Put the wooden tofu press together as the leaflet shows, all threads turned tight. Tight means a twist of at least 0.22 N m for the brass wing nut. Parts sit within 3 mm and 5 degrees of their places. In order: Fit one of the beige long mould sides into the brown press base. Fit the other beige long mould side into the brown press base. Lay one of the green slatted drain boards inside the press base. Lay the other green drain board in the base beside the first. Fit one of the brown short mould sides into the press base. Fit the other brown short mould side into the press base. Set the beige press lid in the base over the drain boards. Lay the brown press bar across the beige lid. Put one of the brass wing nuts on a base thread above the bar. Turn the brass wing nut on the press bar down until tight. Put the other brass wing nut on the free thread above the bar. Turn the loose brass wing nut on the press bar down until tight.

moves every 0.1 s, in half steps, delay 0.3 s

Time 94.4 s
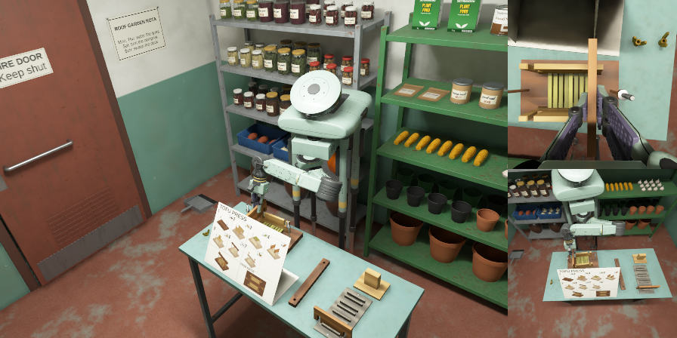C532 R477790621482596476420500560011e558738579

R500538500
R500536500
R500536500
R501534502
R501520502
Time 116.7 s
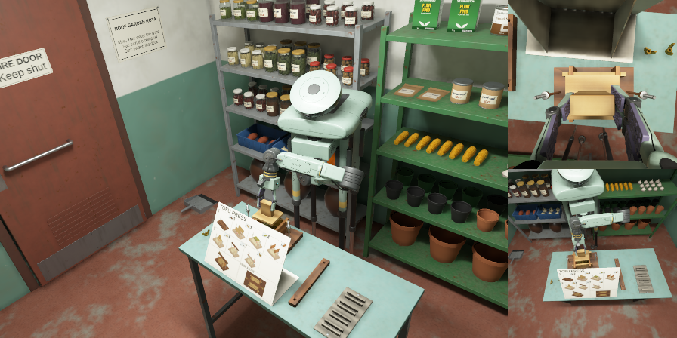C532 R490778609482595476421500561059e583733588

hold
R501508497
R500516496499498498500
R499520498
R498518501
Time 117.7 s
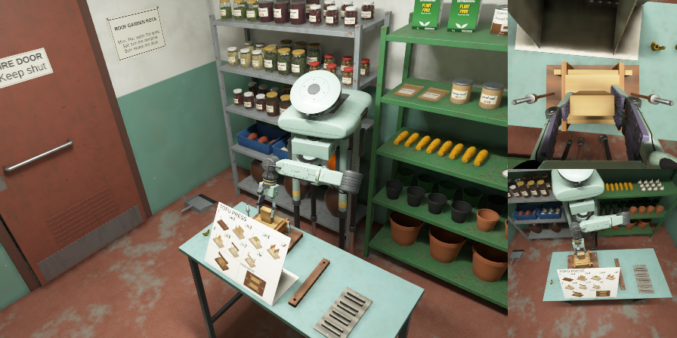C532 R489787609482595476420501561059e582736586

R502538499
R501536502
R501532502
R500520500
hold
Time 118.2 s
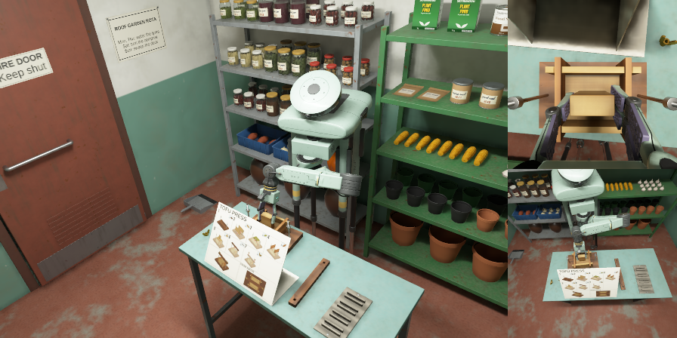C532 R489796609482595476420500561059e582738585

hold
R500502500500500500518
R500500500
hold
hold
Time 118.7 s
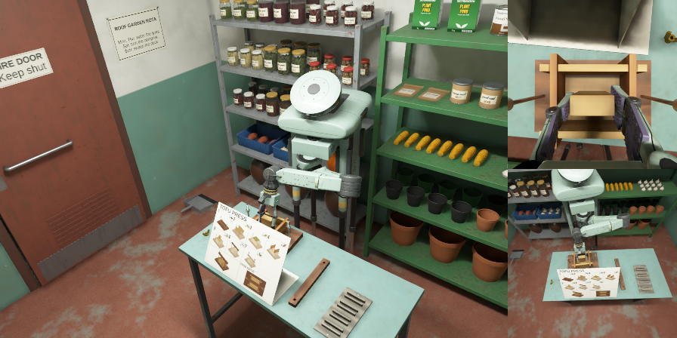C532 R489800609482595476420501560060e582740585

hold
hold
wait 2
R500474500
R500446500
R504430495e510486510
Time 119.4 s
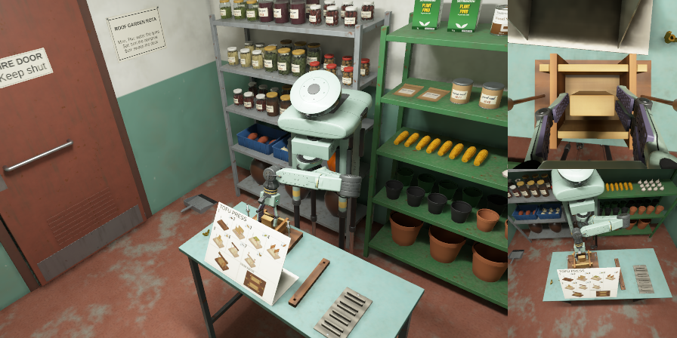C532 R489800609482595476420501560078e582740585

R512430484500500500483e519496510
R531446457
R552464430
R564484414498500501500
R565498411
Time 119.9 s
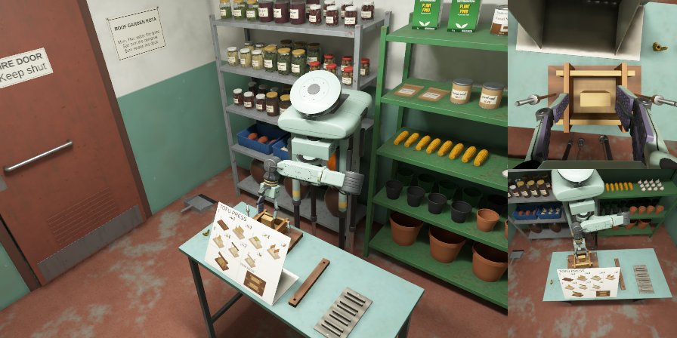C532 R490787608482595476421500561077e584737587

R563508412
R562514410497500499500
R560518411496502500500
R559522410
R557526409497500502500
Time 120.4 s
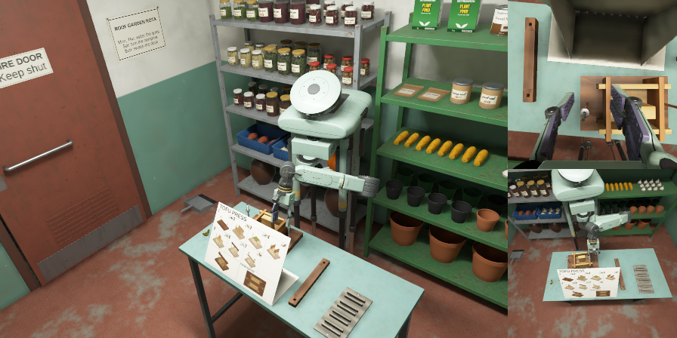C532 R507783585481595476421500561061e604750594

R556530407e528550521
R552532409
R548536409497500499500
R543540409496500500500
R538544408
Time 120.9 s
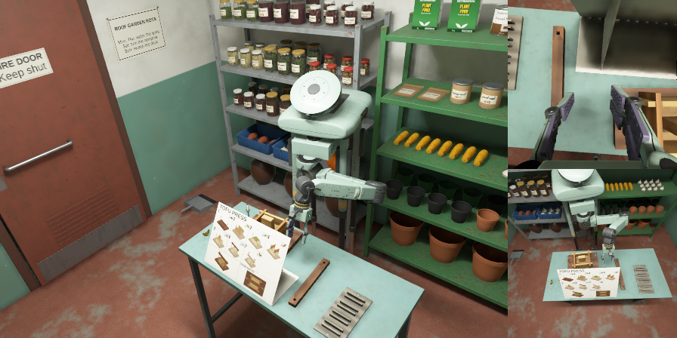C532 R522789561479594474421500562061e615763601

R527550409497500502500
R512556415
R498556430
R487548452497500499500
R485528474
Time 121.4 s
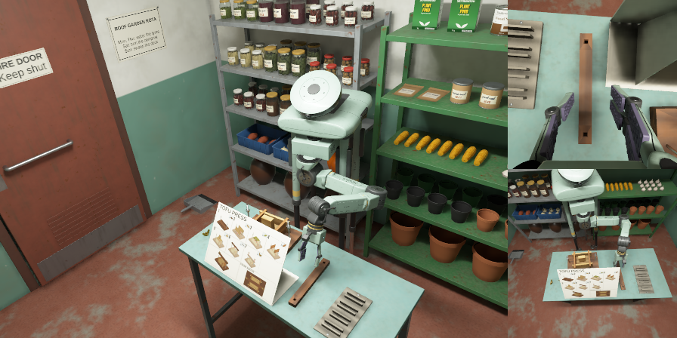C532 R532801537478594473421499562061e616772602

R492510490
hold
hold
hold
hold
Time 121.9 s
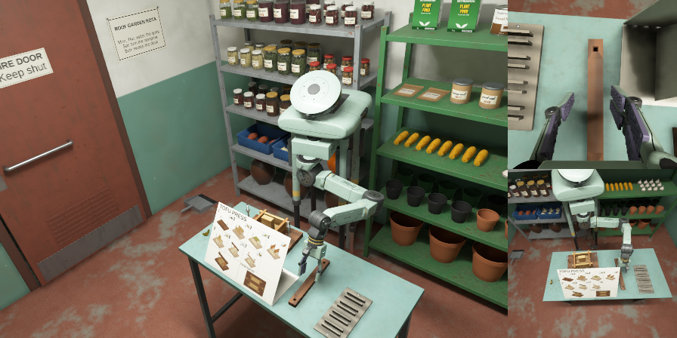C532 R530809528478594472422500562061e612776599

R490522499
R485546497
R487556498
R497550499
R501530502
hold
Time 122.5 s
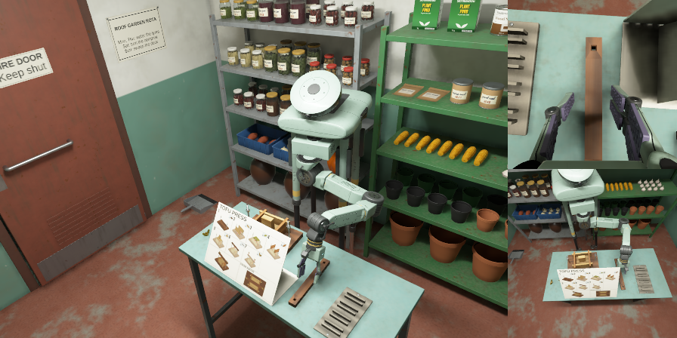C532 R529812528478594472422500562061e611779598

R500500500
hold
R500500500498500501460
R500500500498500501460
R500500500500500500460
R500500500500500500460
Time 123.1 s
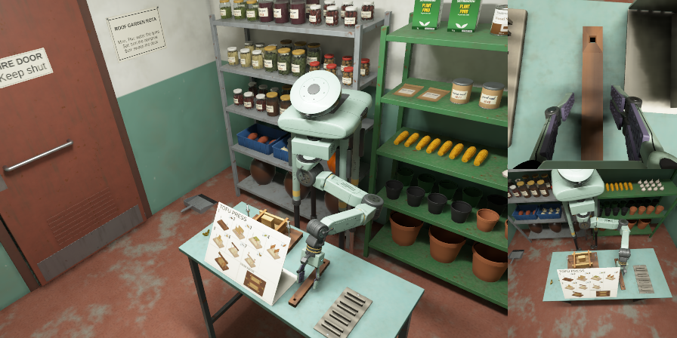C532 R528820528478594472422500562061e612782599

R500500500500500500460
R500500500500500500461
hold
hold
hold
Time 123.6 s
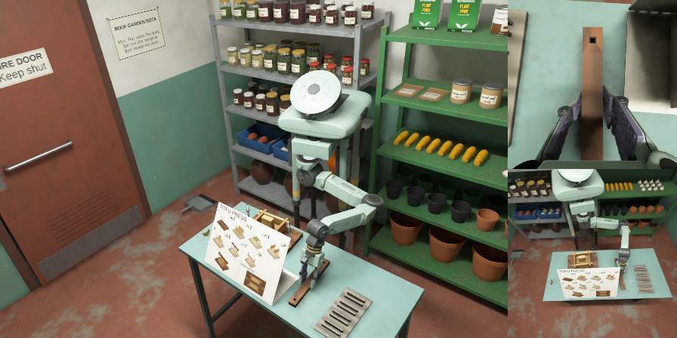C532 R528820528478593471421501562034e612782599

hold
hold
hold
R503478501503496501500
R505454502504488500500e495478491
R511444503506478499500
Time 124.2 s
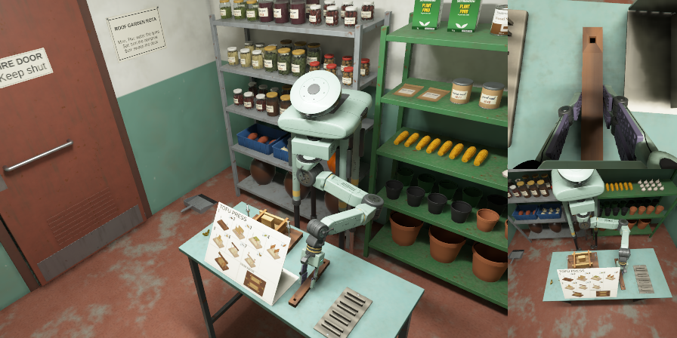C532 R528820528478593471421501562033e612782599

R516450505508470498500
R521454504508464498500
R522456506506464499500
R522456506505464497500
R524458507505464497500
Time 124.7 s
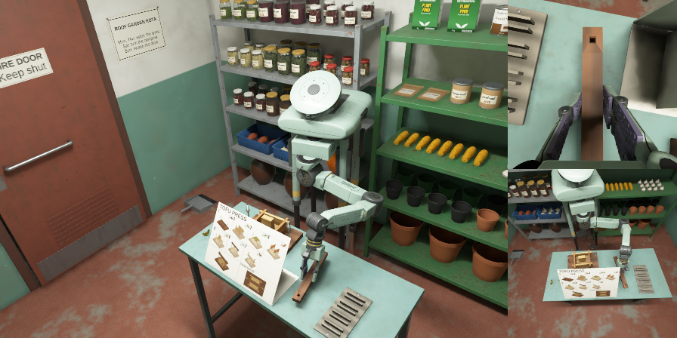C532 R530811529483595472413499550033e611777598

R524458507505462497500
R526458506503462498500
R526458506503462498500
R527458508503464498500e502452508
R529458507501464497500e503436514
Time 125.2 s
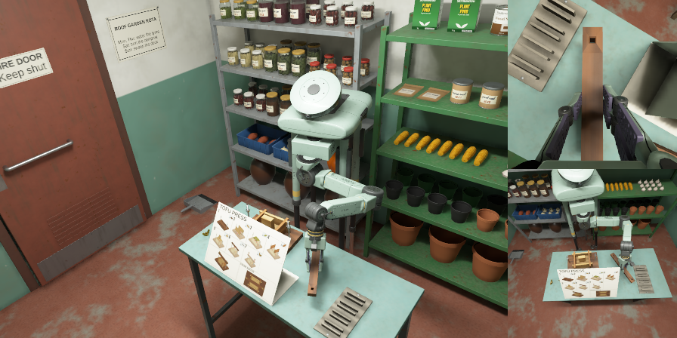C532 R536799530493596473402498518033e611767597

R530458508500462496500e505428520
R530460508501464497500e500430521
R530460508501464497500e499440519
R532462508498462497500
R532462508496462497500
